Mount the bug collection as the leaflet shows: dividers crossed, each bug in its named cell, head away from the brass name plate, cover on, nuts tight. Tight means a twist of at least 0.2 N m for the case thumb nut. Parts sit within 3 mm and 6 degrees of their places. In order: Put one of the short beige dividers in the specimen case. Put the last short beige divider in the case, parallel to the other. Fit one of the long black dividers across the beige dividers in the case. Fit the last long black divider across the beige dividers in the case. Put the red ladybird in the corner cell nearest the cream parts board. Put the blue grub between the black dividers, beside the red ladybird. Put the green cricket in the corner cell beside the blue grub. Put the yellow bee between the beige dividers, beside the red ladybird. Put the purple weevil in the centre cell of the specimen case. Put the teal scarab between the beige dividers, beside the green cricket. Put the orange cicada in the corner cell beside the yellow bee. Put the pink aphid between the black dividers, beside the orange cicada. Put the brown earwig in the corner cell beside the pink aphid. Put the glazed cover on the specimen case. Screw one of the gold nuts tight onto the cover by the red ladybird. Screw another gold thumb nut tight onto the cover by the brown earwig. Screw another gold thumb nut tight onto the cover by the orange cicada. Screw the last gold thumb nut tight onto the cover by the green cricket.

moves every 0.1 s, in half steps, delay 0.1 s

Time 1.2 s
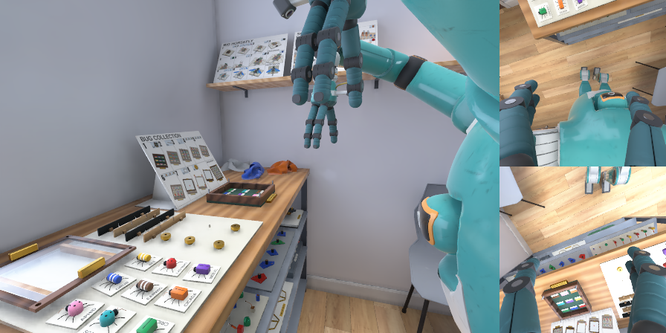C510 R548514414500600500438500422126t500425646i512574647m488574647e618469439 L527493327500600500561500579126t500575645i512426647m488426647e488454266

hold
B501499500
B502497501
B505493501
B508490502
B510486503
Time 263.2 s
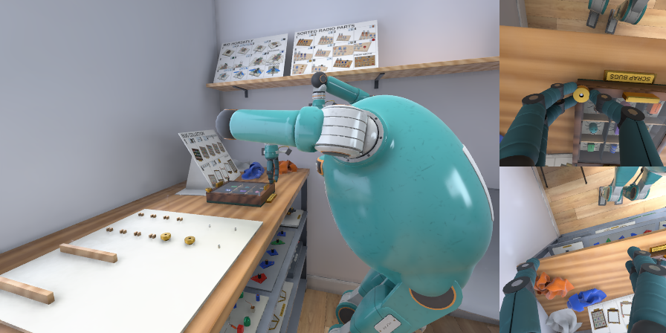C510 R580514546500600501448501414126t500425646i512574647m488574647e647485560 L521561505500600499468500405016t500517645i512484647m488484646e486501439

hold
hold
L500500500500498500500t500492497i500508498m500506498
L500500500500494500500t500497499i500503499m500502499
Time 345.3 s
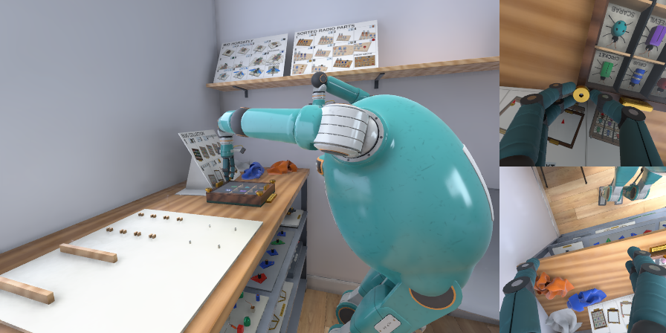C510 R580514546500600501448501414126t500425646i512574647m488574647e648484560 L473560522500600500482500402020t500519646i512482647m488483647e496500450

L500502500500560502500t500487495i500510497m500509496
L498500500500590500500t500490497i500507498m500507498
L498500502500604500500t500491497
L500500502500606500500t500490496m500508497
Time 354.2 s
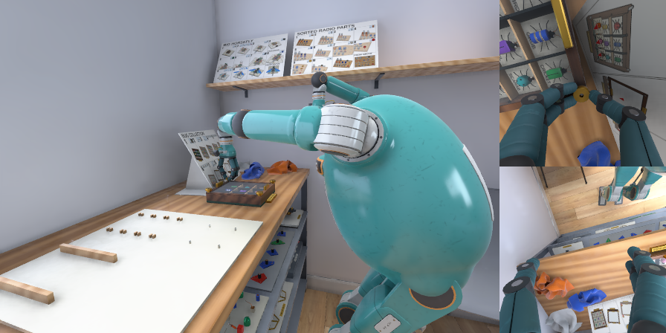C510 R580514546500600501448501414126t500425646i512574647m488574647e648484560 L473560522500600500419500558016t500517645i512484646m488484646e497502452

L502500500500604502500
L502500500500604502500
L502500500500606500500
L502500500500606500500
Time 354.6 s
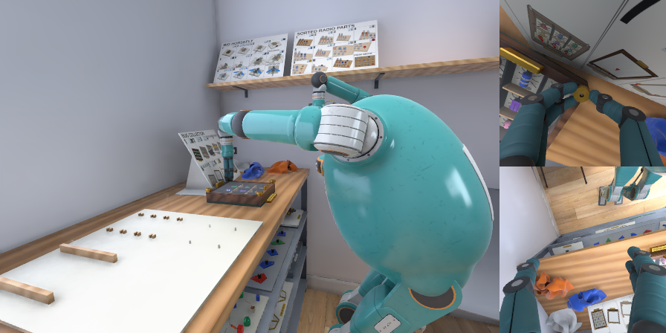C510 R580514546500600501448501414126t500425646i512574647m488574647e648484560 L474560523500600500484500599016t500517645i512484646m488484646e497502452

L502500500500606500500
L502500500502606500500
L502500498502606502500
L502500498500606502500
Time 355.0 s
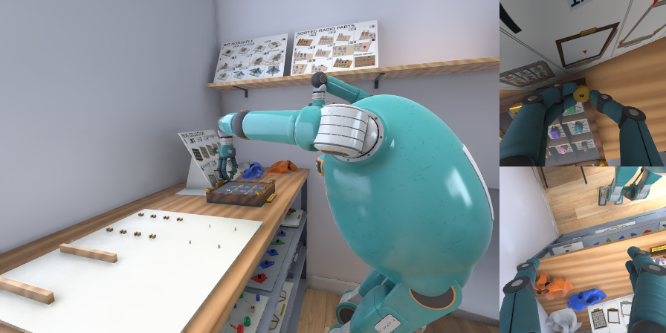C510 R580514546500600501448501414126t500425646i512574647m488574647e647484560 L474560522500600500567500574016t500517645i512484646m488484646e497502452

L502500498500606500500
L500500498500606500500
L500500498500606500500
L500500498500606502500
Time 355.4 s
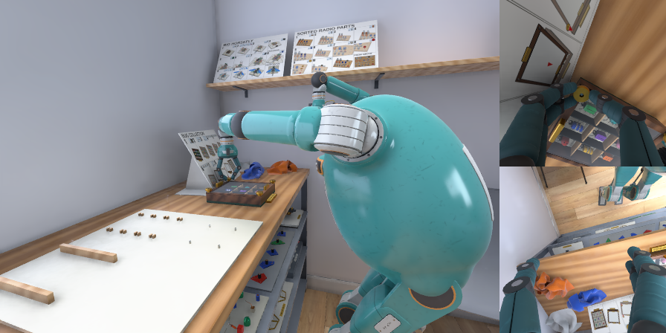C510 R580514546500600501448501414126t500425646i512574647m488574647e648484560 L474561522500600500600500503016t500517645i512484646m488484646e496502451

L500500498500606500500
L500500498500606500500
L500500498500606500500
L500500498500598500500
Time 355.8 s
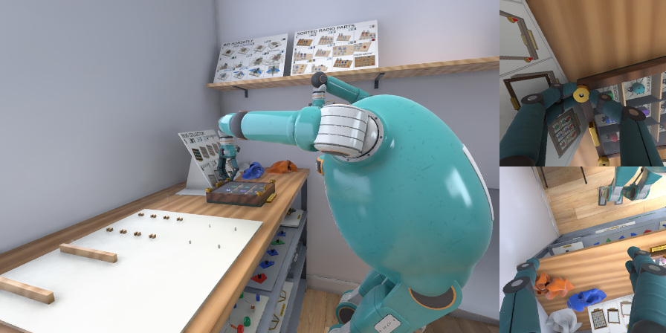C510 R580514546500600501448501414126t500425646i512574647m488574647e648484560 L474561522500600500572500431016t500517645i512484646m488484646e496502451

L500500498500562500500t500488495i500509497m500509498
Lt500486494i500510496m500510497
hold
Lt500489496i500509497m500509497
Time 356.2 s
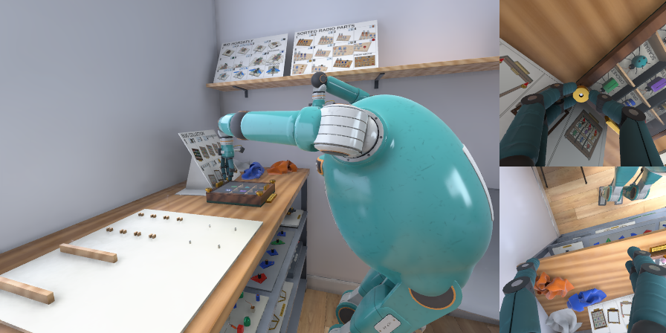C510 R580514546500600501448501414126t500425646i512574647m488574647e648484560 L474561522500600500542500409016t500517645i512483646m488483646e496503450

Lt500494498i500506499m500506499
L500500500500498500500t500498499i500502499m500502499
L500500500500494500500t500501500i500499500m500499500
L500498500500486500500t500502500i500498500m500498500
L500496500500472500500t500503500i500497500m500497500
L500498500500440500500t500503500i500497500m500497500
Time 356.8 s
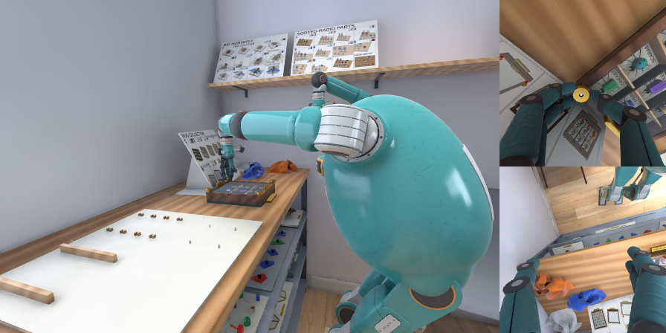C510 R580514546500600501448501414126t500425646i512574647m488574647e648484560 L474560522500600500547500412020t500519645i512482646m488482647e496502450

L502498502500410500500
L502500502500398500500t500502500m500498500
L500500502500394498500i500499500
L500500502500394498500t500502500i500499500
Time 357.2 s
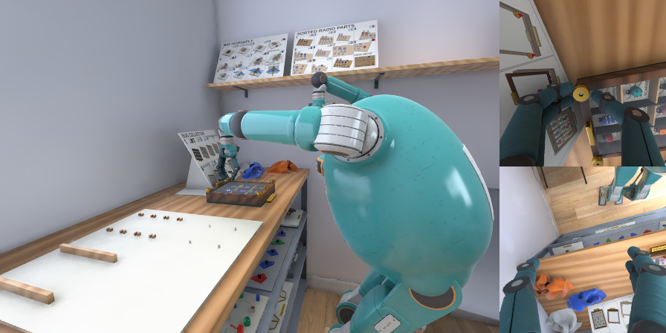C510 R580514546500600501448501414126t500425646i512574647m488574647e648484560 L474560522500600500588500453026t500522645i512479646m488479647e496502450

L500500502500394500500m500499500
L500500502500394500500
L500500502500394500500
L500500502500394498500
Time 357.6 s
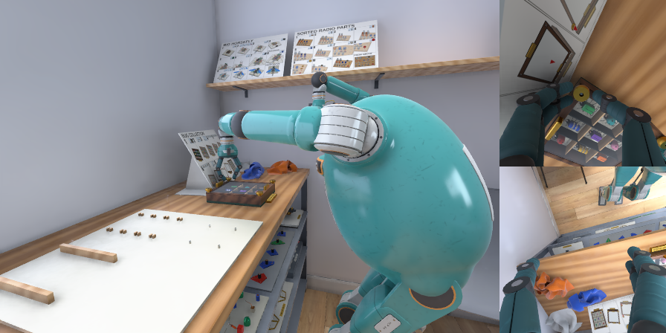C510 R580514546500600501448501414126t500425646i512574647m488574647e648484560 L474560522500600500595500530029t500523645i512478646m488478647e496502451

L498500502500394498500
L498498500500394500500
L500500500500394500500
L498500500500394500500
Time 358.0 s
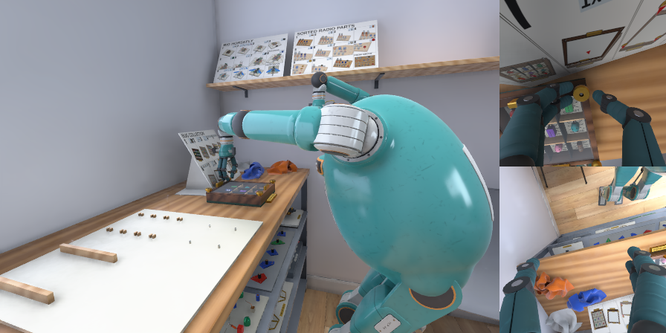C510 R580514546500600501448501414126t500425646i512574647m488574647e648484560 L474560523500600500545500589029t500523645i512478646m488477647e497502451

L498500500500394498500
L498500500500394498500
L498500500500394498500
L500500500500394500500
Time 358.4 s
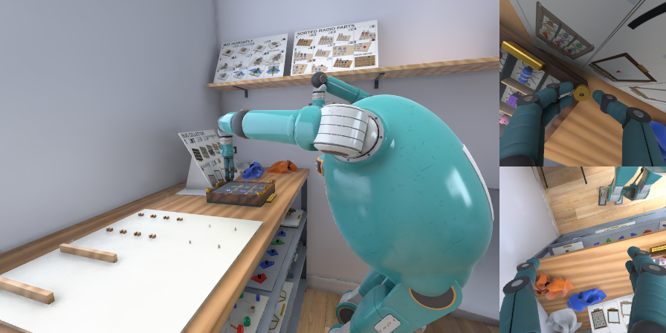C510 R580514546500600501448501414126t500425646i512574647m488574647e648484560 L473560522500600500467500594029t500523645i512478646m488477647e497502451

L500500498498394500500
L498500498500394498500
L500500498500394498500
L500502498500394498500
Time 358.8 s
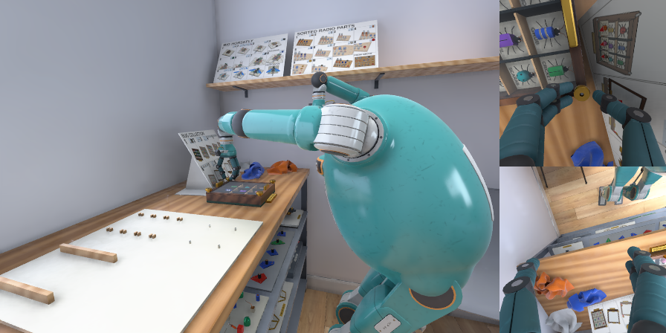C510 R580514546500600501448501414126t500425646i512574647m488574647e648484560 L473560522500600500410500543029t500523645i512478646m488477647e497501451

L500500498500394500500
L500500498500394500500
L500500498500392498500
L502500498500394498500
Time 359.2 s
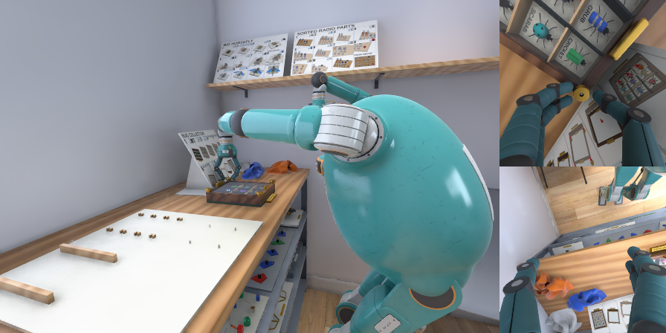C510 R580514546500600501448501414126t500425646i512574647m488574647e648484560 L473560522499600500406500465029t500523645i512478646m488477647e496501450

L502500498500394498500
L502500500500394498500
L500500500498402500500
L500500500498438500500
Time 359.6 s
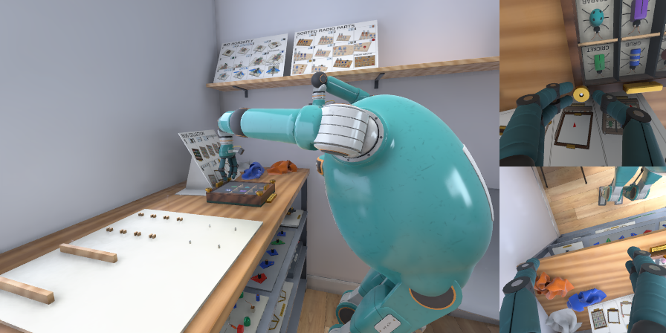C510 R580514546500600501448501414126t500425646i512574647m488574647e648484560 L473560522500600500460500408029t500523645i512478646m488477647e496500450

L502500500500478500500
hold
hold
Lt500497501i500504500m500505500
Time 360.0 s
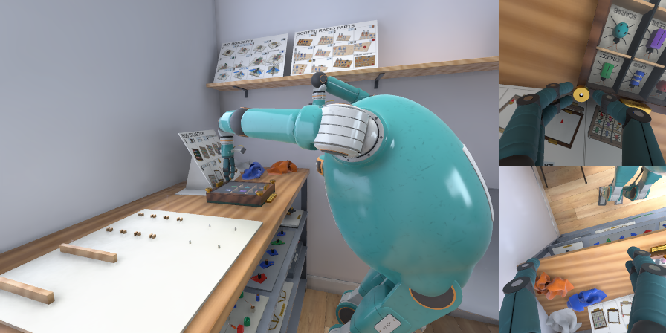C510 R580514546500600501448501414126t500425646i512574647m488574647e648484560 L474560522500600500487500401029t500523645i512478646m488477647e496500450

L498500500t500496501i500505500m500506500
L498502500502504498500t500496500
L500502500502506498500t500494500i500505500m500506500
L500502498500506500500t500494500i500499500m500506500
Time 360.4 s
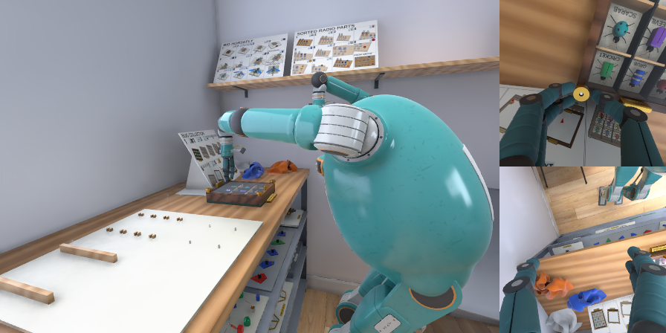C510 R580514546500600501448501414126t500425646i512574647m488574647e648484560 L473560522500600500486500401022t500521646i512481647m488482647e496500450

L500502500498514500500t500499500i500501500m500502500
L500502500500528500500t500489495i500510497m500510496
L500502500500562500500t500477488i500521492m500519491
L498502500500594502500t500473485i500522490m500522489
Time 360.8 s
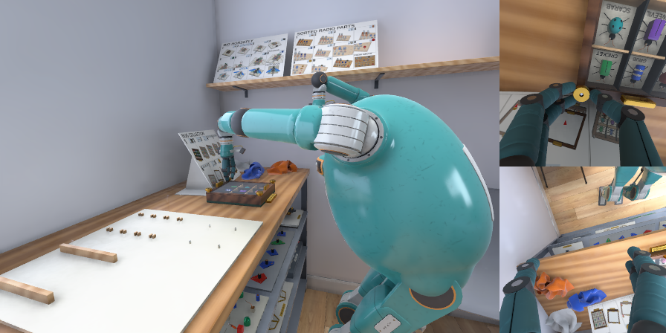C510 R580514546500600501448501414126t500425646i512574647m488574647e648484560 L473560522500600500474500404018t500518646i512482647m488484647e496500450

L498500500500606502500t500474486
L498500500500608500500t500473485i500521490m500522489
L498500502500610500500t500471483i500523489m500525488
L498498502500610502500t500471484
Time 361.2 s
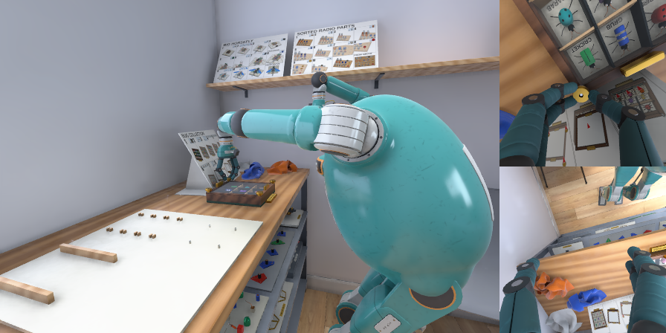C510 R580514546500600501448501414126t500425646i512574647m488574647e648484560 L473561522501600500415501447015t500516645i512484646m488484646e496501451

L500498502500610502500
L500498502500610502500t500472484
L500498502500610502500
L500498502500610502500
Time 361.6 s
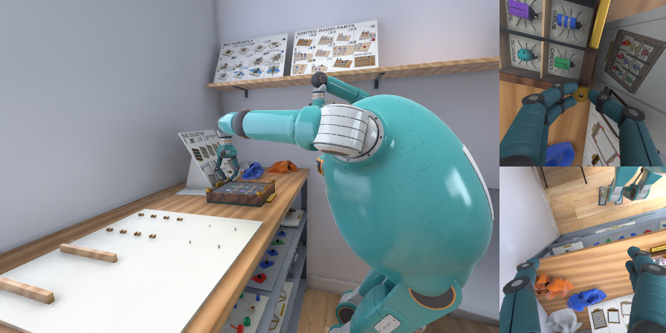C510 R580514546500600501448501414126t500425646i512574647m488574647e648484560 L473561522500600500404501527015t500516645i512485646m488484646e497502452

L502498500500610500500
L502498500500610500500
L502498500502610502500
L502498500502610502500
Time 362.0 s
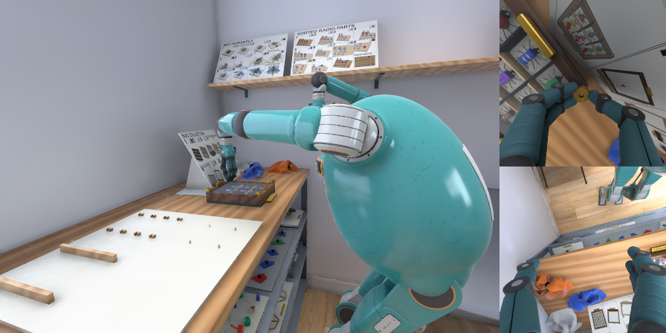C510 R580514546500600501448501414126t500425646i512574647m488574647e648484560 L473561523500600499455501589015t500516645i512485646m488485646e498502452

L502498500500610500500
L502498498500610500500
L502498498500610502500
L502498498500606502500
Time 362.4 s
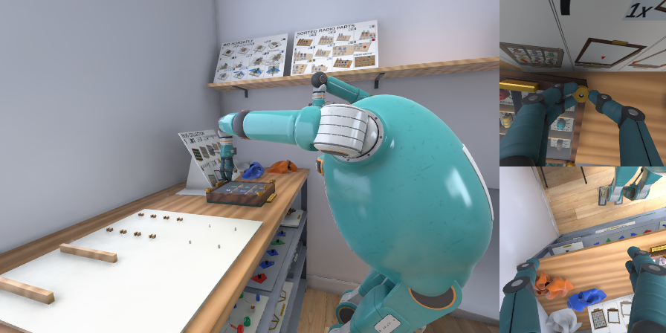C510 R580514546500600501448501414126t500425646i512574647m488574647e648484560 L474561523500600500535500594015t500516645i512485646m488485646e497502452

L500498498500582500500
L500498498500556500500
L500498498502544500500
L500498498502542500500
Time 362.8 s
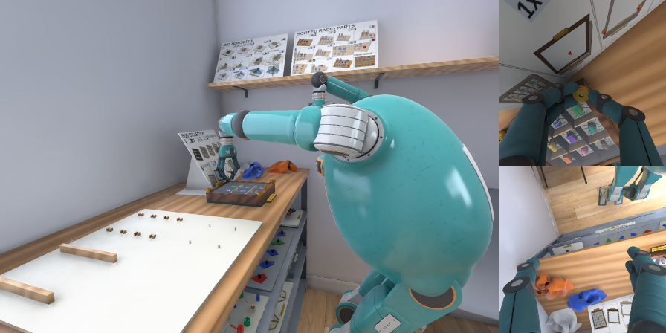C510 R580514546500600501448501414126t500425646i512574647m488574647e648484560 L474561522500600500583501556015t500516645i512485646m488485646e497502452

L500498498500542500500
L500498498500540500500
L498498498500530500500
L498498500502520500500t500471484m500522490
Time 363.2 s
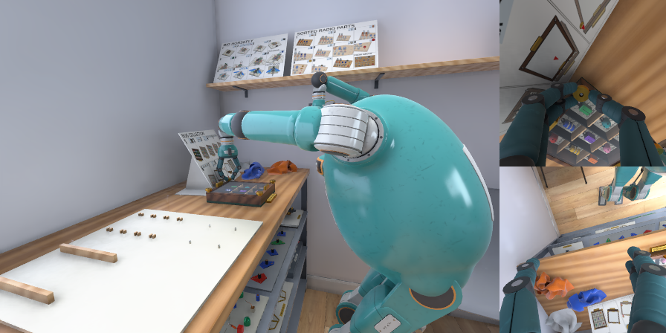C510 R580514546500600501448501414126t500425646i512574647m488574647e647484560 L474561522500600500596500528014t500516645i512484646m488486646e496502451

L498498502500514500500
L498498502500514500500
L498498502502514500500
L498498502502514500500
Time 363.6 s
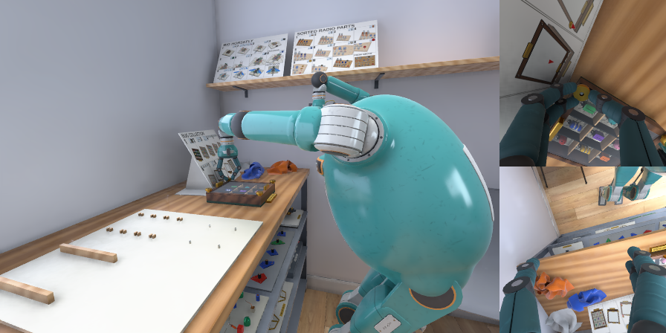C510 R580514546500600501448501414126t500425646i512574647m488574647e647484560 L474561522500600500599500516014t500516645i512484646m488488646e496502451

L498498502500514500500
L500498502500514500500
L500500500500496500500i500524489m500519490
hold
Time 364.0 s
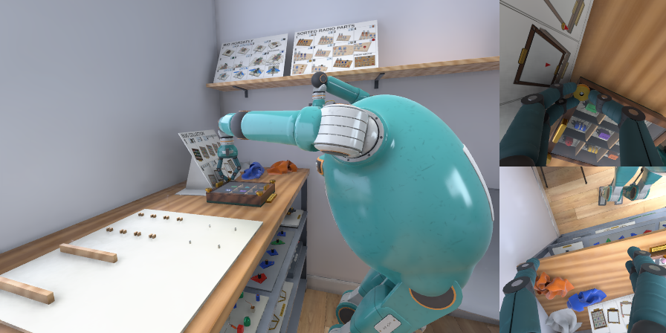C510 R580514546500600501448501414126t500425646i512574647m488574647e647484560 L474561522500600500600500506014t500516645i512483646m488488646e496502450

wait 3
Lt500483493i500514495m500511496
Lt500498500i500502500m500501500
Lt500501500i500499500m500499500
Lt500502500i500498500m500498500
Lt500503499i500497499m500497499
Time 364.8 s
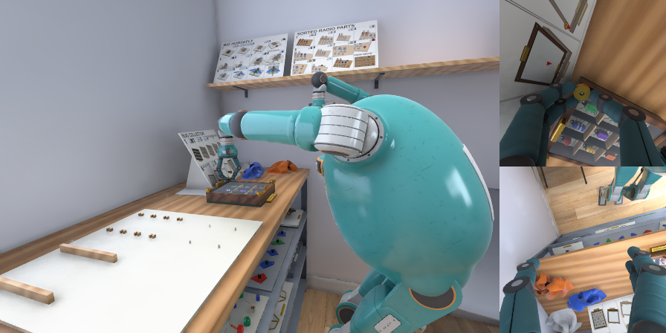C510 R580514546500600501448501414126t500425646i512574647m488574647e648484560 L474561522500600500599500510018t500519645i512481646m488486646e495502450

Lt500507500i500493500m500490500
Lt500517500i500483500m500479500
Lt500518500i500483500m500475500
Lt500513500i500488500m500484500
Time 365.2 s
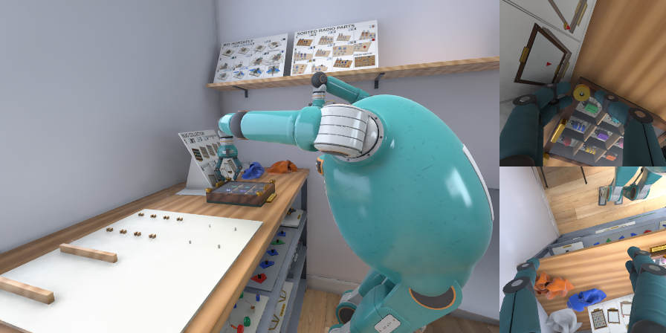C510 R580514546500600501448501415126t500425646i512574647m488574647e648484560 L474561522500600500599500510042t500530645i512471646m488473646e496502450

L500500500m500494500
hold
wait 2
L500498500
L500496500
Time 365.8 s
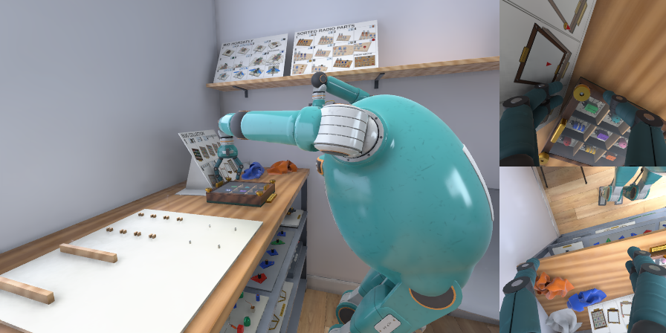C510 R580514546500600501448501414126t500425646i512574647m488574647e648484560 L474561522500600500599500510060t500539645i512463646m488462646e496502450

L500494500
L500488500
L500474500
L500456500
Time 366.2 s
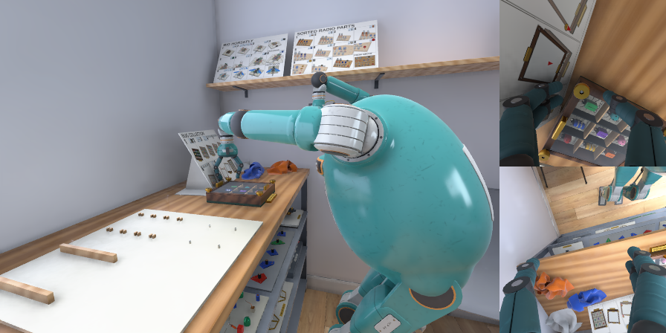C510 R580514546500600501448501414126t500425646i512574647m488574647e648484560 L474559522500600500599500510060t500539645i512463646m488462646e496502450

L502438500
L508428497
L514426495
L523432492
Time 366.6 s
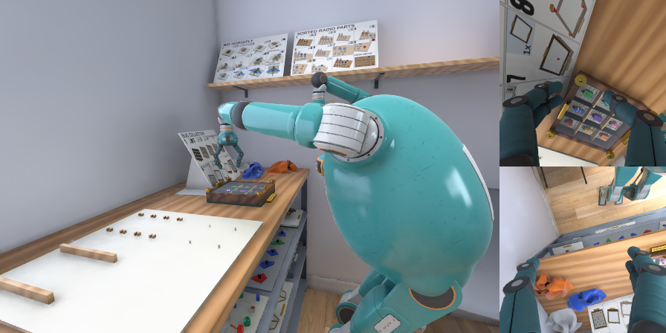C510 R580514546500600501448501414126t500425646i512574647m488574647e648484560 L475545521500600500599500510060t500539645i512463646m488462646e497495451

L533438489
L541446484
L551452483
L558462480
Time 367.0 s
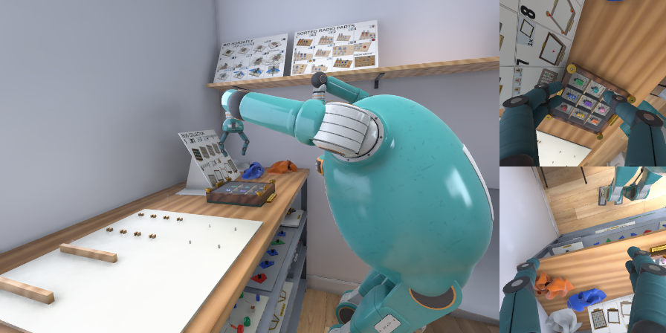C510 R580514546500600501448501414126t500425646i512574647m488574647e648484560 L481533519500600500599500510060t500539645i512463646m488462646e495487447

L564470478
L558478478
L543486484
L527492491
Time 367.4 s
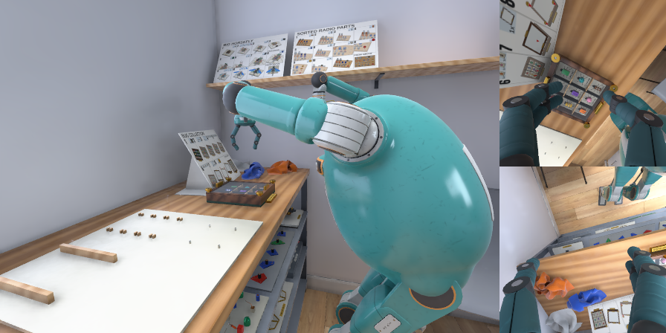C510 R580514546500600501448501414126t500425646i512574647m488574647e648484560 L495526514499600500599501510060t500539645i512463646m488462646e492482441

hold
hold
hold
L500500500
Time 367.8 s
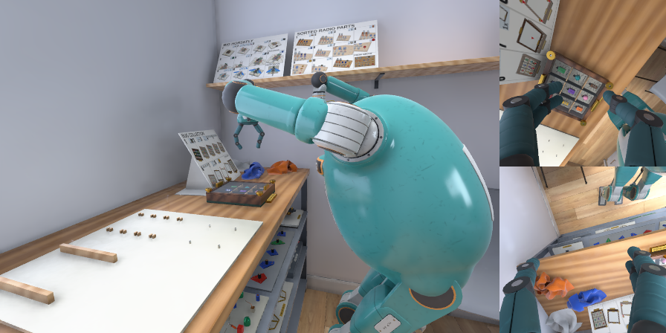C510 R580514546500600501448501415126t500425646i512574647m488574647e648484560 L498525514500600500599500510060t500539645i512463646m488462646e492482441

hold
hold
hold
hold
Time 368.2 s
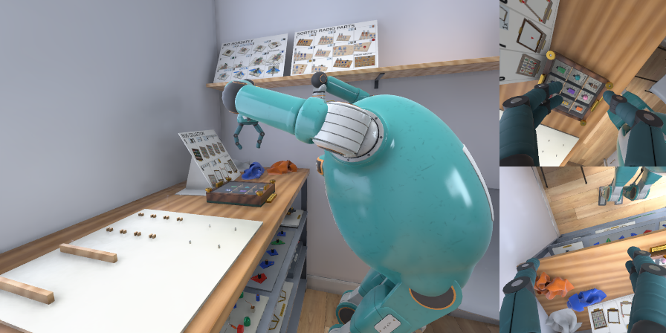C510 R580514546500600501448501414126t500425646i512574647m488574647e648484560 L498525514500600500599500510060t500539645i512463646m488462646e492482441

hold
hold
hold
hold
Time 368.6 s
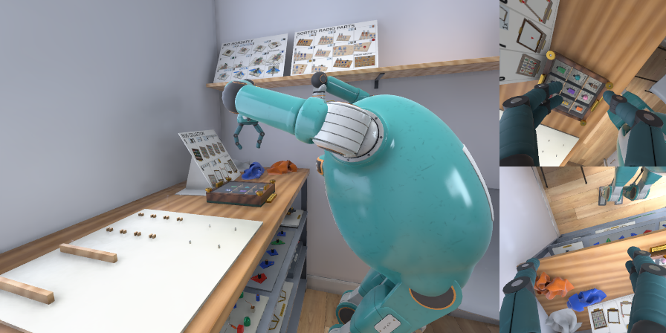C510 R580514546500600501448501414126t500425646i512574647m488574647e648484560 L498525514500600500599500510060t500539645i512463646m488462646e492482441

done
